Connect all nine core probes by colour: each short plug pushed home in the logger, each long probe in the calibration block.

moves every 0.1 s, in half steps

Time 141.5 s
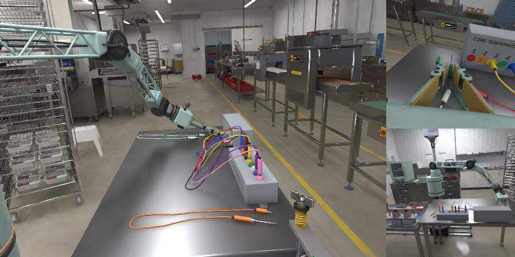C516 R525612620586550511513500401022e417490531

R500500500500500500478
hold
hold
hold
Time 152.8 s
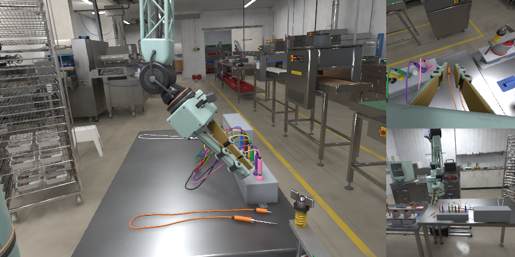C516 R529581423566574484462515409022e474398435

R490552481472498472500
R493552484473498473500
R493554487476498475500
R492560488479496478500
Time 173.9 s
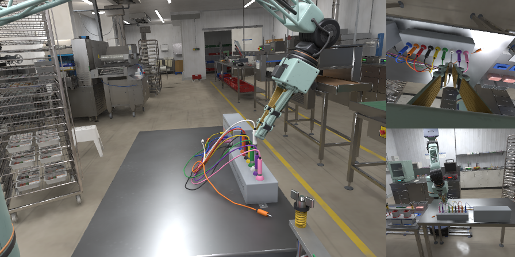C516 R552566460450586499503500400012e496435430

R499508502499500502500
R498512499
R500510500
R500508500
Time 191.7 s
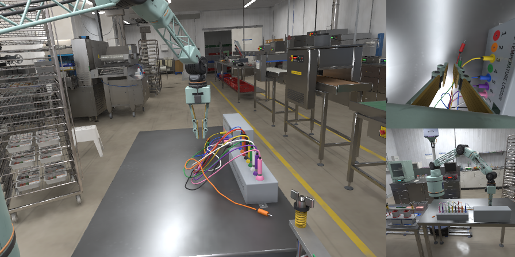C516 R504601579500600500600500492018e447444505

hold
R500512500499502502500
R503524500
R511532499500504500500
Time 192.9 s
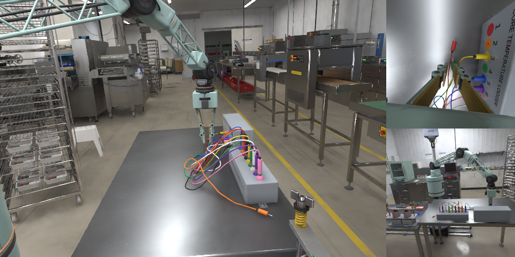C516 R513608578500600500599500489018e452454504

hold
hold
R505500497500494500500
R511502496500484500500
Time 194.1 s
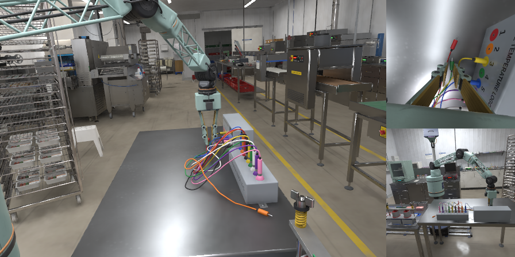C516 R516610577501600500600499506019e453456504

R494506498
R494498498
R496494499
R497492500
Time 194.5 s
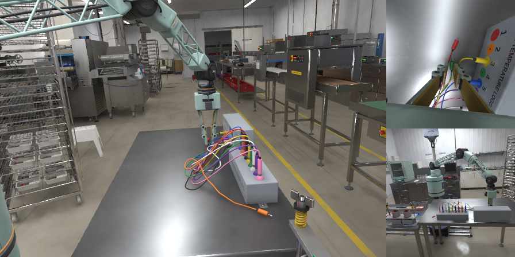C516 R515609577500600500600500506018e453455504

R499492502
R500496500
hold
hold
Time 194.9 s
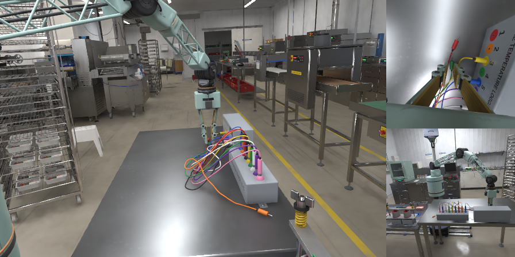C516 R515608577500600500600500506018e453454504

hold
R503502500500496500500
R504504498500490500500
R504510498500486500500
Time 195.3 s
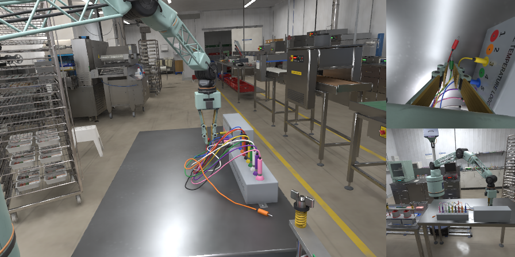C516 R515609577500600500600500510018e453455504

R501512498500484500500
R501512498500490500500
R502508501
hold
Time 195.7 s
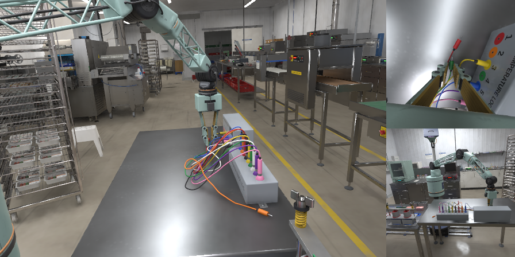C516 R516611576500600500599500517018e454457504

R500502500
hold
hold
hold
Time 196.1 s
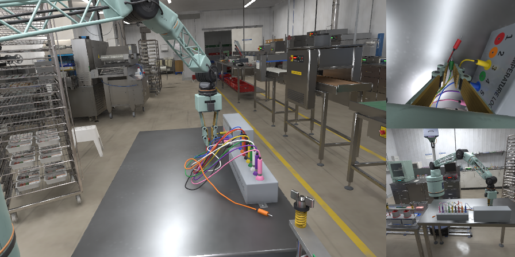C516 R516611576500600500599500517018e454457504

hold
R500500500500500500482
hold
hold
hold
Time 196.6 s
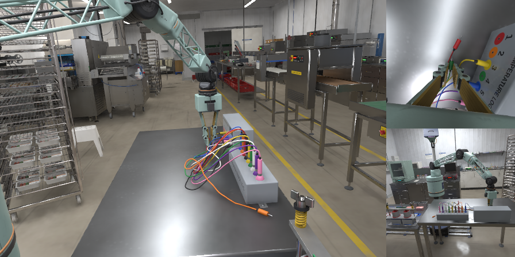C516 R516611576500600500599500517013e454457504

hold
hold
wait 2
R502484488500504500500
R499468479500508500500
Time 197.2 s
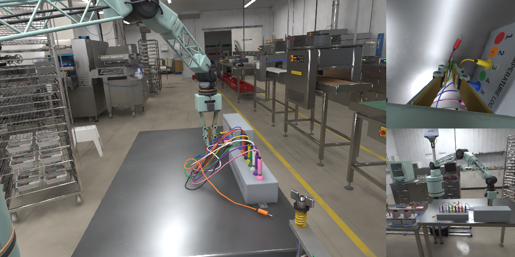C516 R516610576500600500599500516012e454456503

R495456481500520500500
R490462490499532502500
R488468496497538503500
R488470498499538502500
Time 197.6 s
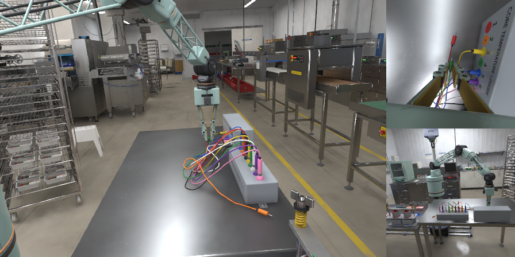C516 R514603573500600501600500498012e453446501

R489468501499538502500
R489470501499538502500
R489470504499538502500
R492470506499538502500
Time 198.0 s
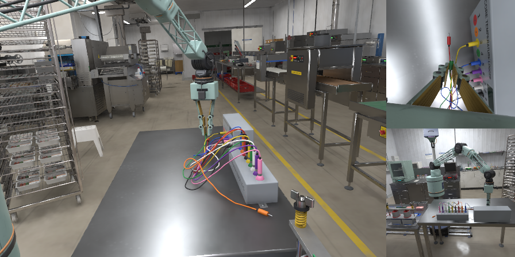C516 R512595573500600500594500466012e451440500

R495470506499538502500
R499474504499538502500
R502474504499536502500
R506474508500536500500
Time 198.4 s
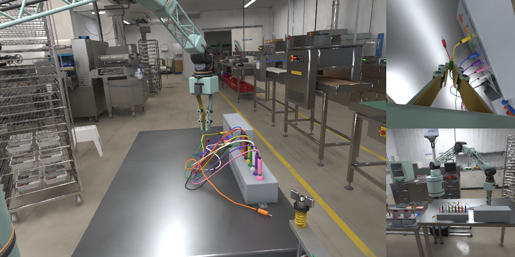C516 R511589574499600500580500440012e450437500

R512480507500538500500
R516486505500538500500
R519492508500538500500
R521496509500538500500
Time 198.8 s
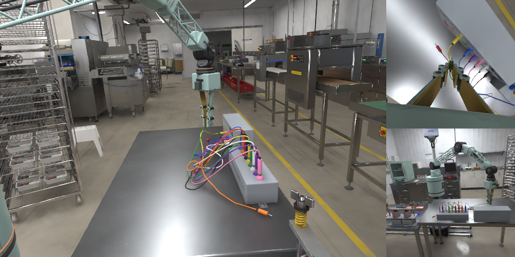C516 R514586575499600500562500422012e450438500

R524502509500538500500
R524506509500538500500
R524510509501538498500
R521514509501538498500
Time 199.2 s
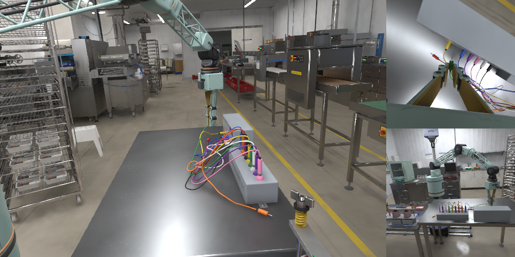C516 R519586578499600499533500406012e453444500

R518524510501536498500
R514532511501536498500
R512548510501528498500
R512562507501520498500
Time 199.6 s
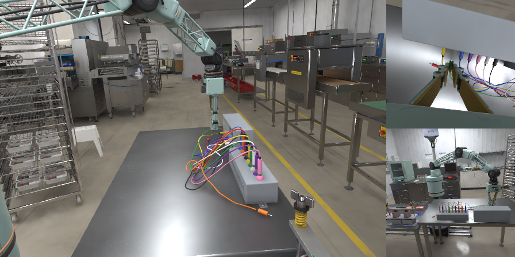C516 R523593580499600499508500400012e455454502

R517550504501510498500
R520524501
R514504499
hold
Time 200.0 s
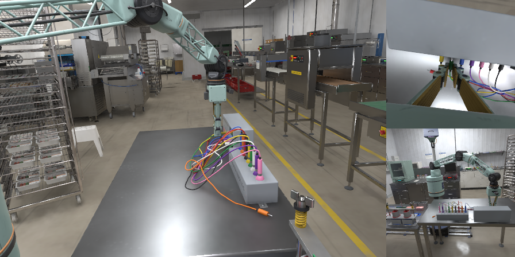C516 R526600580499600500503500400012e457462502

hold
hold
hold
hold
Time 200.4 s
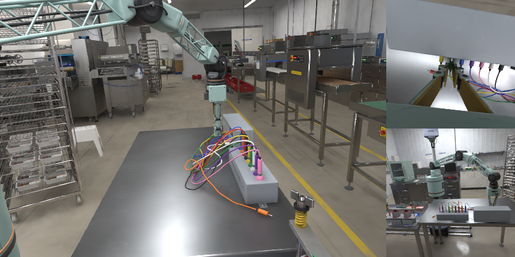C516 R526600580499600500504500400012e457461502

R506500502
R512500502
R516502500500502500500
R516502500
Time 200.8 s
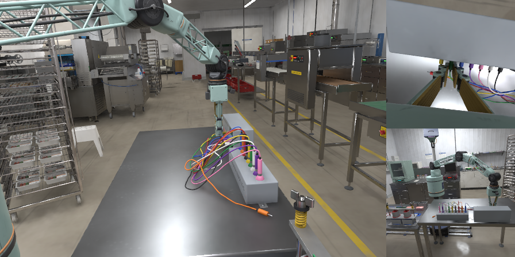C516 R528600580499600500503500400012e458463502

R510500500501500498500
R504500501
hold
hold
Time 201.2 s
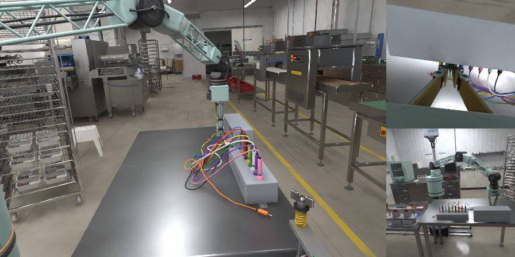C516 R529601580500600500503500400012e458464501

R510500500
R520500501
R524500502
R522500502
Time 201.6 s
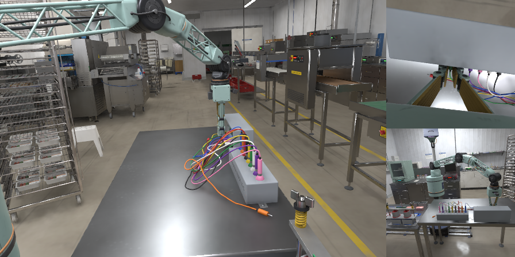C516 R531600580498600500503500400012e460468501

hold
hold
R507500501
R499500502
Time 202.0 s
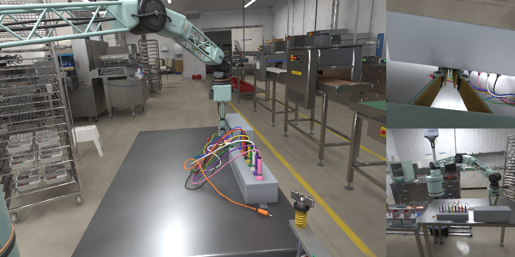C516 R532601580499600500503500400012e460468501

hold
R500500500
hold
hold
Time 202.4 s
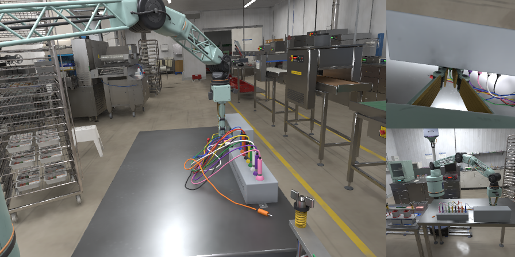C516 R532601580500600500503500400012e459466501

R500500500500500500510
hold
hold
hold
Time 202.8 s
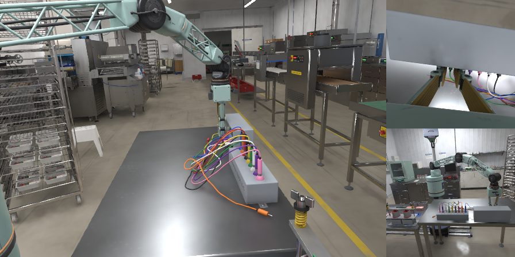C516 R531601580500600500503500400023e459466501

R498486499
R498464499
R492434494
R484412485
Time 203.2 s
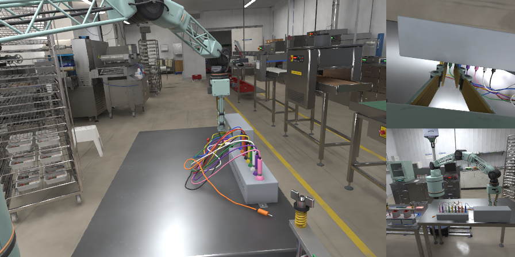C516 R530591579500600501503501400023e458459500

R475398477
R467396471
R463400467
R459400464
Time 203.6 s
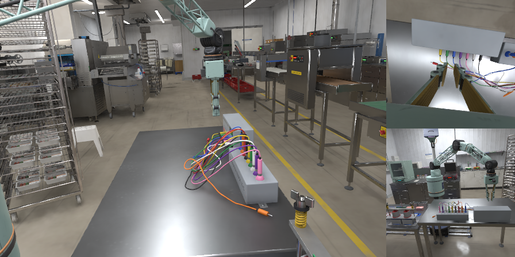C516 R523569573501600502503502400023e453432495

R461404466
R464414468
R472432474
R480454484
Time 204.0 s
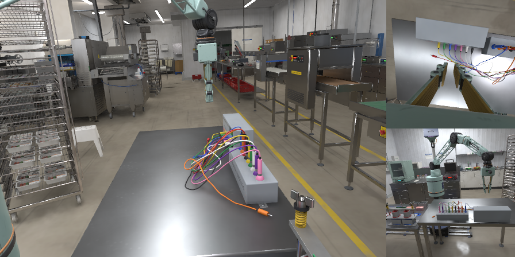C516 R516551567501600502503502400023e446412488

R489478491
R495494496
hold
hold
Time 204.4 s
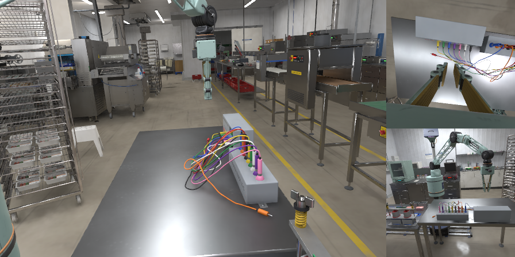C516 R515550566500600501503501400023e445410487

hold
B504500500
B516500500
B531500500
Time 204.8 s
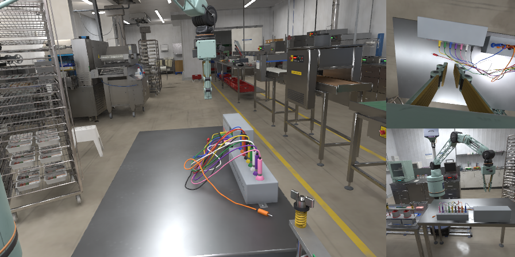C516 R515549570500600501503501400023e445410490

B543500500
B548500501
B546500501
B538500500
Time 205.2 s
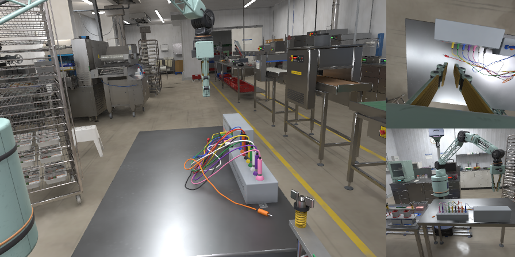C516 R514550591500600500503500400023e445410510

B525500500
R501498496500500500500
hold
hold
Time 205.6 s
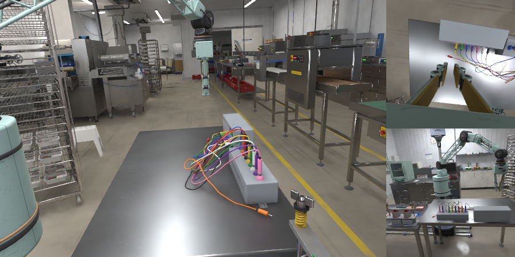C516 R514550595500600499503499400023e444411517

hold
hold
hold
R500520500500494500500
R500540500500488500500
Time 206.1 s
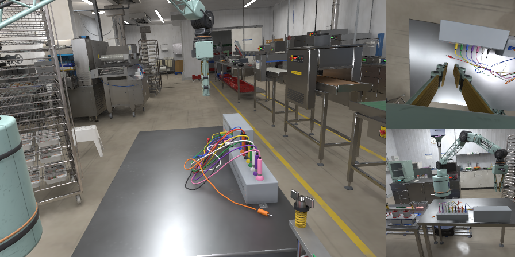C516 R514551594500600500505500400023e445411516

R500552500500478500500
R498548499500468500500
R498544499500464500500
R500544500501464498500
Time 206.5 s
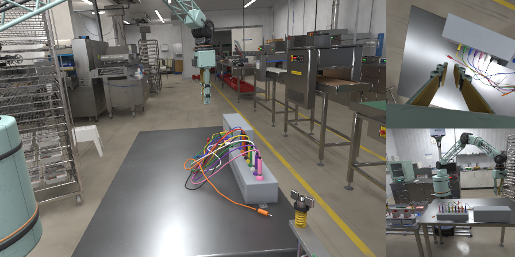C516 R514562594500600499526499404023e447417519

R500544500501464498500
R498540499500464500500
R500542500500464500500
R500544500501464498500
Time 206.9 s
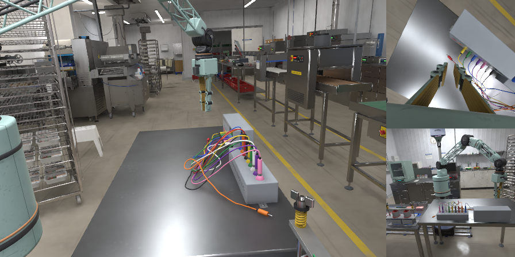C516 R514571594500600499552500415023e448422521

R498542499501464498500
R500542500501464498500
R500544500500464500500
R500544500502464501500
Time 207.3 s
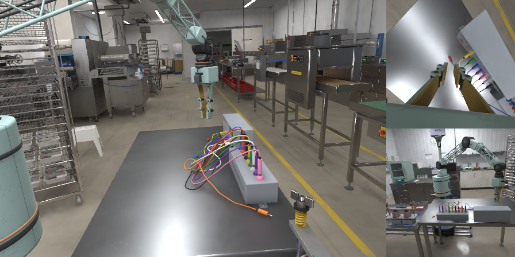C516 R514581594500600499574500432023e450428523

R500542500502464501500
R501542498501466498500
R500544500501466498500
R498542499501464498500
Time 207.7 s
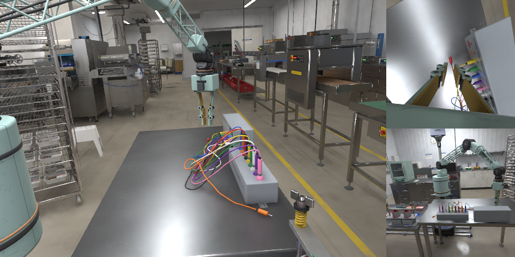C516 R514590594500600500589500455023e452434524

R500544500500466500500
R500546500500472500500
R500540500501482498500
R498530499501490498500
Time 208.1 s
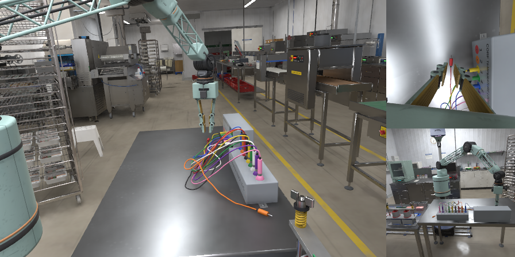C516 R514600594500600499597500475023e453440526

R500516500
R500506500
hold
hold
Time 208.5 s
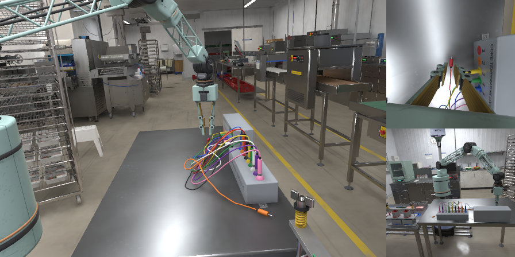C516 R514602594500600500597500476023e453441526

hold
hold
R501498498
hold
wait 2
